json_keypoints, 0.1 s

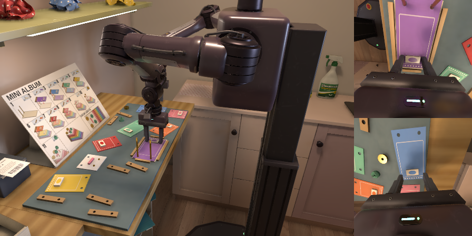R 434 -344 61, 0 0 -100, 5 -100 0, 54. L 367 -36 29, 0 0 -100, 100 -2 0, 49. Base. Camera 68 868 615, 20 -87 -46, -97 -23 2
{"right": {"points": [433.9, -344.8, 181.4, 432.2, -307.3, 61.5, 435.9, -381.4, 61.2]}, "left": {"points": [366.9, -35.6, 149.0, 401.0, -36.2, 28.9, 332.3, -34.8, 29.1]}, "base": [0.0, 0.0, 0.000]}

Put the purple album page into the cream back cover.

{"right": {"points": [433.7, -344.7, 181.5, 432.0, -307.2, 61.7, 435.7, -381.3, 61.4]}, "left": {"points": [366.8, -35.0, 152.7, 403.4, -35.7, 32.6, 329.7, -34.2, 32.8]}}
